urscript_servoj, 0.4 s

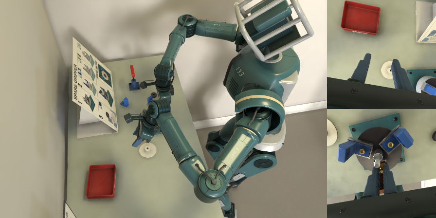R joints 93 5 -95 89 -88 85 62, 416 56 980, 1 0 -100, 37 -93 1, 9. L joints 79 67 -69 120 -111 88 60, 476 301 1054, 44 7 -89, 16 -99 1, 42. Torso joints 422. Base. Camera 249 908 2006, 12 -63 -77, -98 -18 -1
servoj([1.6221, 0.0949, -1.6577, 1.5558, -1.5275, 1.4907, 1.0773]) # right
rq_move(235) # right
servoj([1.3829, 1.1648, -1.2027, 2.0865, -1.9414, 1.5395, 1.0388]) # left
rq_move(158) # left
set_torso([0.422])
set_base([0.000, 0.000, 0.0000])

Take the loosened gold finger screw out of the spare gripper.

servoj([1.6404, 0.0962, -1.6420, 1.5566, -1.5100, 1.5085, 1.0764]) # right
rq_move(255) # right
